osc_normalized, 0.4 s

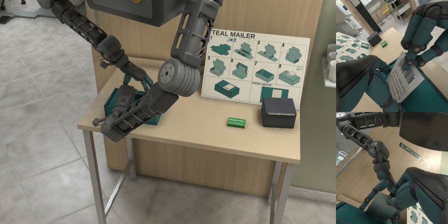R -23 48 933, 84 33 -42, 43 7 90, 0, tips 15 41 124, 17 50 125, 6 45 63, -10 43 56. L 40 63 888, 0 -1 -100, -36 93 -1, 94, tips 15 7 124, 21 -101 126, 5 -105 126, -13 -102 122. Base. Camera -1040 -827 1807, 67 46 -59, 56 -83 -1

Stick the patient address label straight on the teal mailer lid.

[0.074, 0.018, -0.003, 0.094, 0.027, 0.016, 1.00, 0.000, 0.000, 0.000, 0.000, 0.000, 0.000, 0.000, 0.000, 0.000, 0.000, 0.000, 0.000, 0.012, 0.003, 0.169, 0.001, 0.011, 0.000, -0.77, 0.000, -0.022, -0.002, 0.000, 0.034, 0.001, -0.005, 0.040, -0.003, 0.000, 0.036, 0.000, 0.000, 0.000, 0.000]
